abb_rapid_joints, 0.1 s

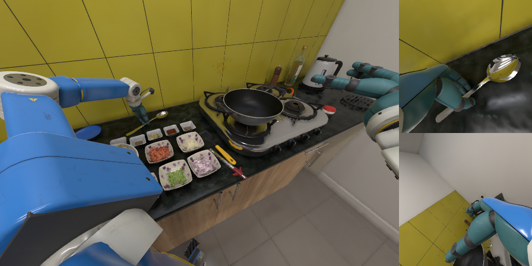R joints 53 39 -26 138 9 -78 139, 541 -18 1294, 55 83 3, 83 -56 6, 96, tips 15 -12 123, 21 106 124, 4 106 125. L joints 40 101 -63 79 94 -61 77, 460 651 920, 3 -38 -92, -15 -91 38, 20, tips 15 -29 125, 21 -64 125, 4 -64 125. Torso joints 602. Base. Head 35 42. Camera 121 50 1399, 61 43 -67, 57 -82 0
T_ROB_R: MoveAbsJ [52.6,39.5,-26.3,137.6,9.5,-77.7,139.3], vmax, fine, tool0;
T_ROB_R: g_MoveTo 96.0;
T_ROB_R: Set_thumb [15.0,-12.0,123.1];
T_ROB_R: Set_index [21.2,105.6,124.3];
T_ROB_R: Set_middle [4.0,106.3,125.3];
T_ROB_L: MoveAbsJ [40.2,101.1,-63.2,79.2,93.6,-60.6,76.6], vmax, fine, tool0;
T_ROB_L: g_MoveTo 20.0;
T_ROB_L: Set_thumb [15.2,-29.4,124.6];
T_ROB_L: Set_index [21.0,-64.5,125.4];
T_ROB_L: Set_middle [4.3,-64.3,125.0];
Set_torso [602.0];
Set_base [0.0,0.0,0.0];
Set_head [35.0,42.0];

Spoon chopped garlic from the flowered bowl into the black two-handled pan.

T_ROB_L: MoveAbsJ [40.2,101.3,-63.2,79.5,93.5,-60.4,76.5], vmax, fine, tool0;
T_ROB_L: g_MoveTo 9.7;
T_ROB_L: Set_thumb [15.2,-35.4,124.6];
T_ROB_L: Set_index [21.0,-59.4,125.4];
T_ROB_L: Set_middle [4.3,-60.3,125.0];
Set_base [0.0,0.1,0.0];
Set_head [34.8,42.0];
